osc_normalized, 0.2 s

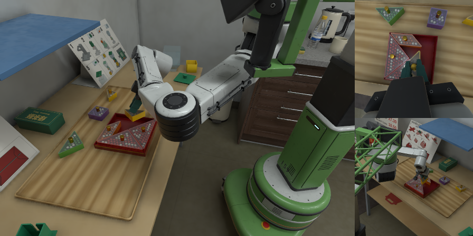R 748 -117 137, 49 -3 -87, -5 -100 1, 17. Base. Camera 694 608 667, -14 -76 -63, -99 15 4

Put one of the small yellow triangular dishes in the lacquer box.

[-0.151, -0.161, -0.056, 0.003, -0.005, -0.109, 1.00, 0.000, 0.000, 0.000]
